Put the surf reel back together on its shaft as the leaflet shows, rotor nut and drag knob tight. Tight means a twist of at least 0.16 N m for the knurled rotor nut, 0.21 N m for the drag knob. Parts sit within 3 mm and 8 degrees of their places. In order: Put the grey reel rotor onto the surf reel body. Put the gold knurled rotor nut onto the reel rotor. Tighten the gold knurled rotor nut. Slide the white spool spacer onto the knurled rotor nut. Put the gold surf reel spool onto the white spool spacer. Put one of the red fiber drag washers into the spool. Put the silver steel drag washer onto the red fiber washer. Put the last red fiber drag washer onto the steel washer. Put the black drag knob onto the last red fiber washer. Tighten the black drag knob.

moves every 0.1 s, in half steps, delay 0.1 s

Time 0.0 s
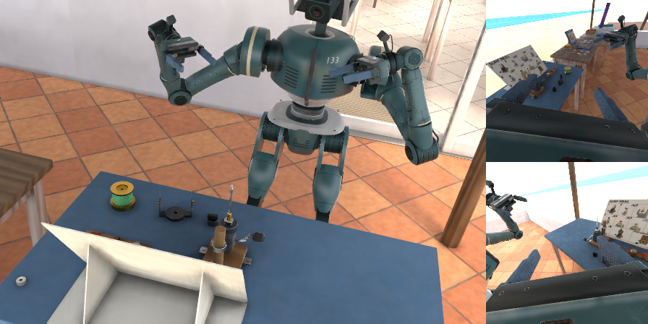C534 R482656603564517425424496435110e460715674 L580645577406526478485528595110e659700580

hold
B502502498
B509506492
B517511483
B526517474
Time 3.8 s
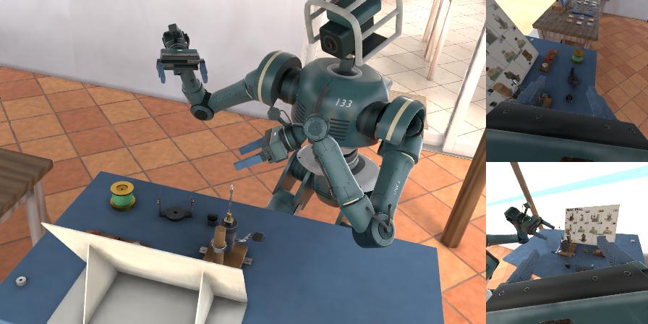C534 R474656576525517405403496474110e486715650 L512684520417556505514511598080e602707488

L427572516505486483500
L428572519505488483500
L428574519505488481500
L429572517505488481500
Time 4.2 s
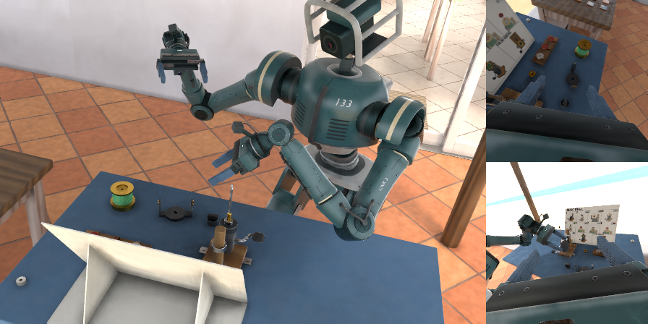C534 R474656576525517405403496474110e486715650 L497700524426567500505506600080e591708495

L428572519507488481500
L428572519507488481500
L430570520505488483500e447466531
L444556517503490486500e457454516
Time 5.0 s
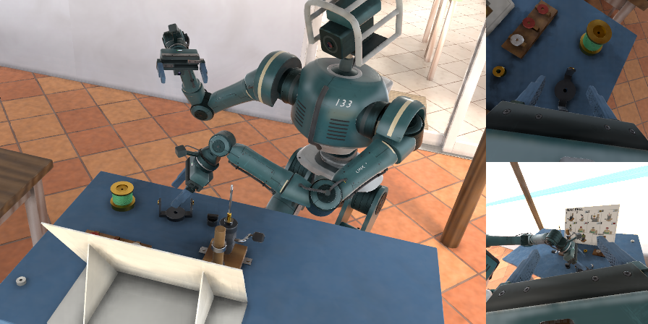C534 R474656576525517405403496474110e486715650 L472725530443582495491500600080e572699507

hold
L501538503
L504576506
L505578504500502500500
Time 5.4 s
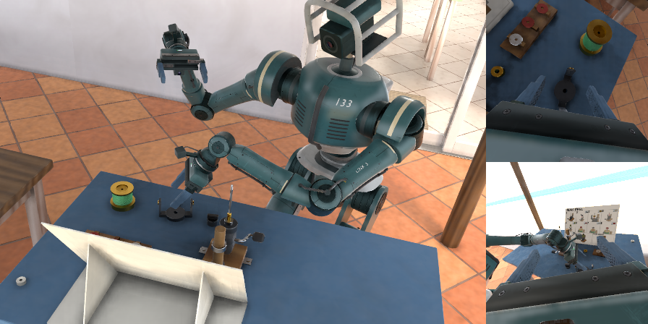C534 R474656576525517405403496474110e486715650 L472728531443582495492500600080e572700508

L502554501
L502528501
L502512501
hold
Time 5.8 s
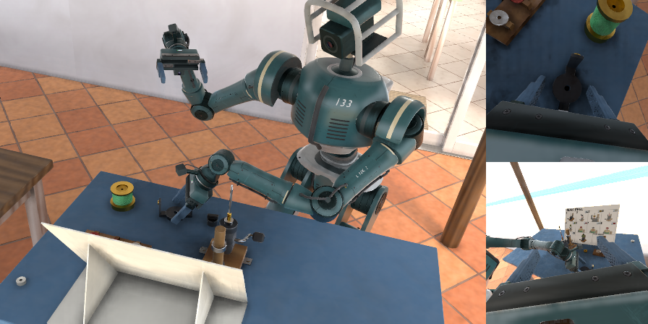C534 R474656576525517405403496474110e486715650 L473740531443582496493500600080e575706509

hold
hold
L500504500
L500508500
L500512500
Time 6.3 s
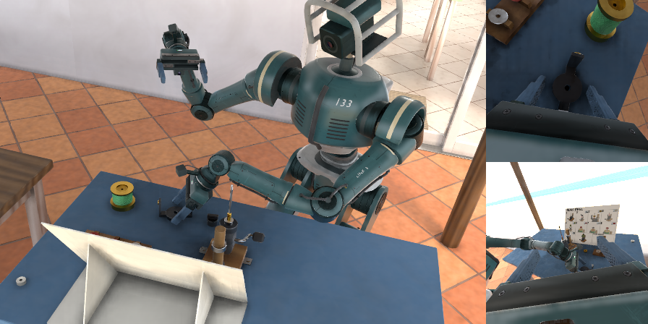C534 R474656576525517405403496474110e486715650 L473741531443582496492500600080e575706509

L500512500
L500512500
L500514500
L500500500
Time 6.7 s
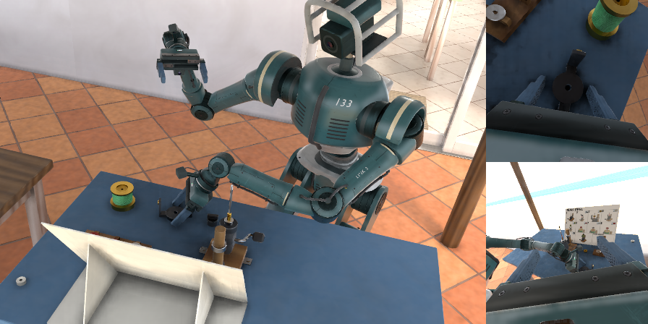C534 R474656576525517405403496474110e486715650 L473742531442582495492500600080e575707509

hold
hold
hold
hold
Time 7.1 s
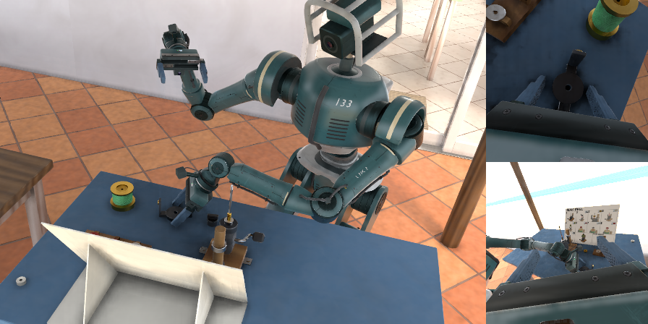C534 R474656576525517405403496474110e486715650 L473742531443582496492500600080e575707509

hold
L500498500
hold
L500496500
L500498500
hold
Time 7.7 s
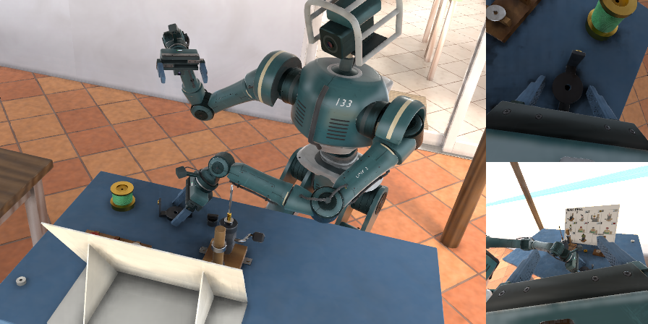C534 R474656576525517405403496474110e486715650 L473742531443582496493500600080e575707509

hold
L500500500500500500460
L500500500500500500460
L500500500500500500460
L500500500498500499460
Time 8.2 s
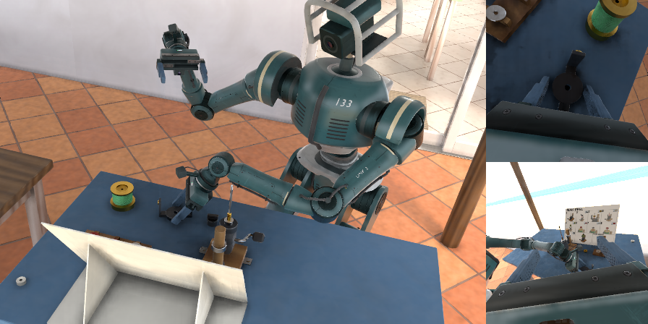C534 R474656576525517405403496474110e486715650 L473742531443582496492500600063e575707509

L500500500498500499460
L500500500500500500490
L500500500500500500490
L500500500500500500490
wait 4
L500476500
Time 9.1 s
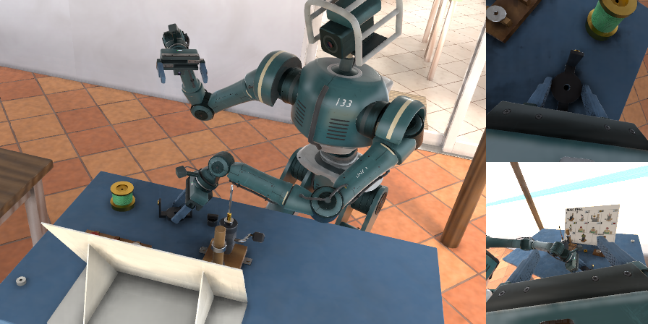C534 R474656576525517405403496474110e486715650 L473742531443582495492500600057e575706509

L503448499
L512422492500502500500
L526412482500506500500
L535408475500510500500
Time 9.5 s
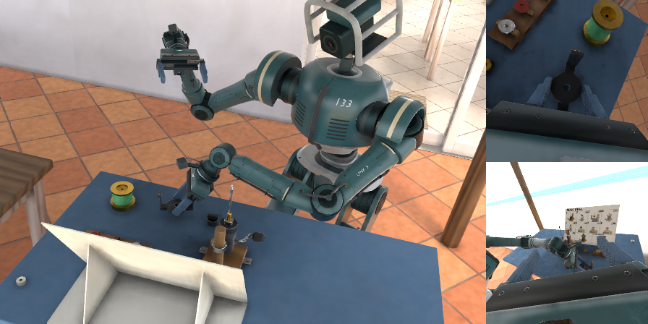C534 R474656576525517405403496474110e486715650 L474732531443582496493500600057e574703507

L543412472500510500500
L547414469500510500500
L547414469500510500500
L547414469500512500500
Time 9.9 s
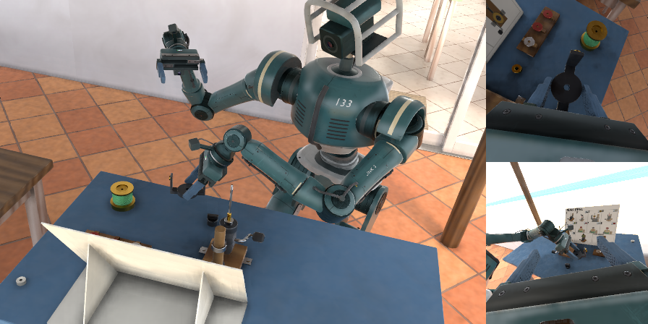C534 R474656576525517405403496474110e486715650 L483713525442582500500500600057e579696497

L547416469500512500500e521470469
L549418468500510500500
L553422465500510500500
L559430459500512500500
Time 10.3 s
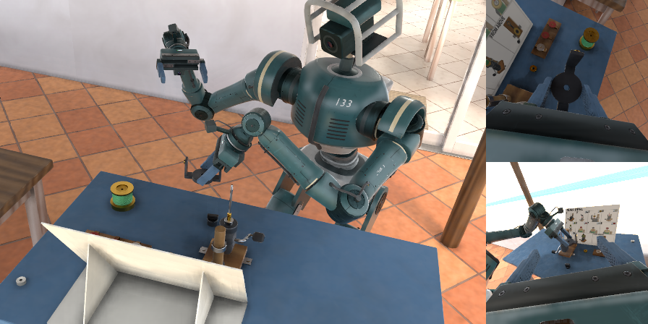C534 R474656576525517405403496474110e486715650 L493695518442582504508500600057e584689490

L567438455500512500500
L573450451501510498500
L576460448501510498500
L578468445500510500500
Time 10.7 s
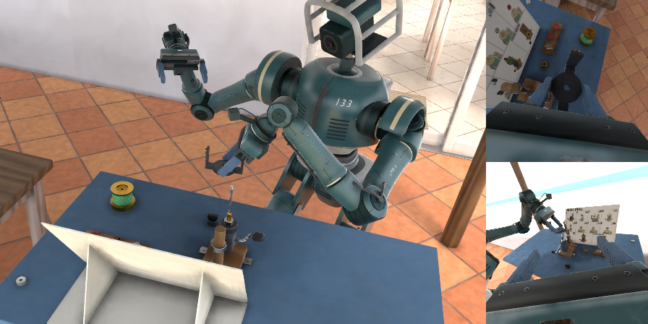C534 R474656576525517405403496474110e486715650 L507682508443582509516500599057e593684482

L574474448500510500500e568486469
L548496465500508500500e554490478
L520514482
L502518494501502498500
